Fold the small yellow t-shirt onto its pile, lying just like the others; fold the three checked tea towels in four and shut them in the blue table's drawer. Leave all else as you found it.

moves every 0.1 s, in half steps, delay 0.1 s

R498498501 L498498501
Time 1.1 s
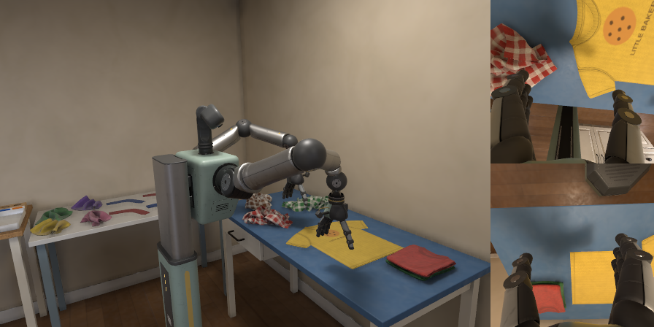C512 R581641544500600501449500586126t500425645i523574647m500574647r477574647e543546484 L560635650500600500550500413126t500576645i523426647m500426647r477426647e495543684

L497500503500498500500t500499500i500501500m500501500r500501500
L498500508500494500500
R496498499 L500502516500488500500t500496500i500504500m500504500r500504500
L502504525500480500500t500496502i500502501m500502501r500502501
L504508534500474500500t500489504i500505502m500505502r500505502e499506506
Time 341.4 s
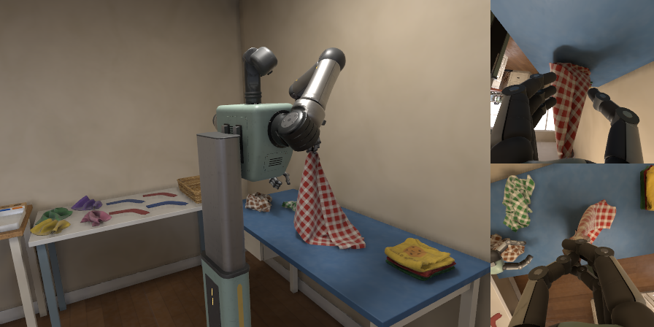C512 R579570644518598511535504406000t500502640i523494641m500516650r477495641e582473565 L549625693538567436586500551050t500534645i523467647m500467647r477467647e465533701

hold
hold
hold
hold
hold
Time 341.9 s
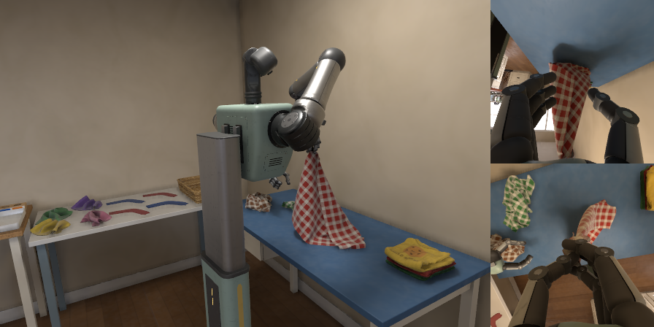C512 R579570644518598511535504406000t500502640i523494641m500516650r477495641e582473565 L549625693538567436586500551050t500534645i523467647m500467647r477467647e465533701

hold
hold
hold
hold
hold
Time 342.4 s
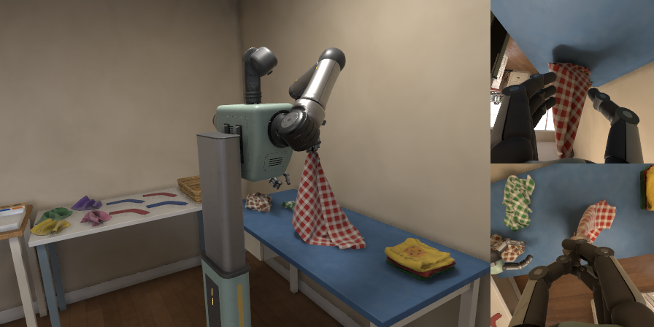C512 R579570644518598511535504406000t500502640i523494641m500516650r477495641e582473565 L549625693538567436586500551050t500534645i523467647m500467647r477467647e465533701

hold
hold
hold
hold
hold
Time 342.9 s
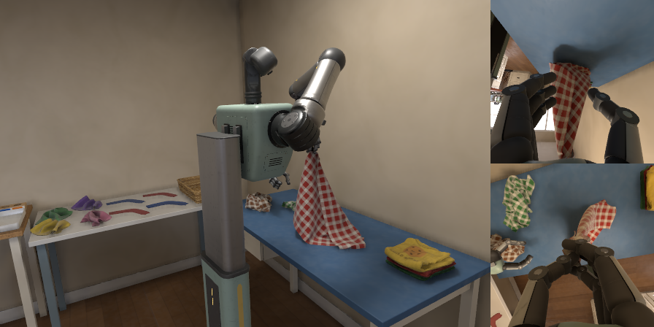C512 R579570644518598511535504406000t500502640i523494641m500516650r477495641e582473565 L549625693538567436586500551050t500534645i523467647m500467647r477467647e465533701

hold
hold
hold
hold
hold
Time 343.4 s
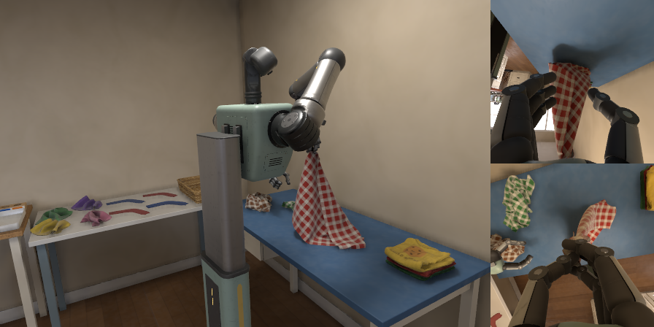C512 R579570644518598511535504406000t500502640i523494641m500516650r477495641e582473565 L549625693538567436586500551050t500534645i523467647m500467647r477467647e465533701

hold
hold
hold
hold
hold
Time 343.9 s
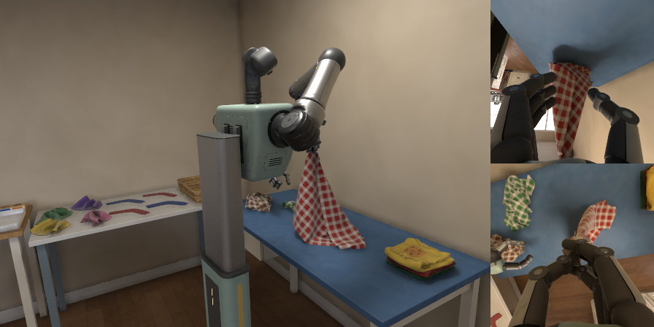C512 R579570644518598511535504406000t500502640i523494641m500516650r477495641e582473565 L549625693538567436586500551050t500534645i523467647m500467647r477467647e465533701

hold
hold
hold
hold
hold
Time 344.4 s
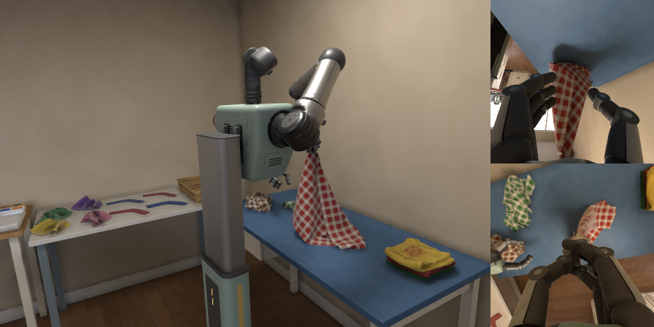C512 R579570644518598511535504406000t500502640i523494641m500516650r477495641e582473565 L549625693538567436586500551050t500534645i523467647m500467647r477467647e465533701

hold
hold
hold
hold
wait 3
L505498497502504500500
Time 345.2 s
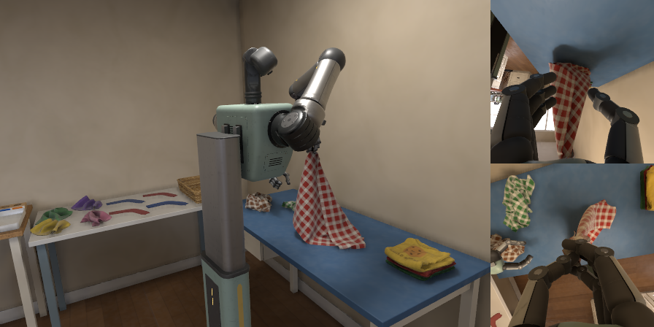C512 R579570644518598511535504406000t500502640i523494641m500516650r477495641e582473565 L549625693538567436586500551050t500534645i523467647m500467647r477467647e465533701

L511498496504508499500
L521498497509514496500
L530498497512518494500
L538496495514524495500
L541498491515528495500
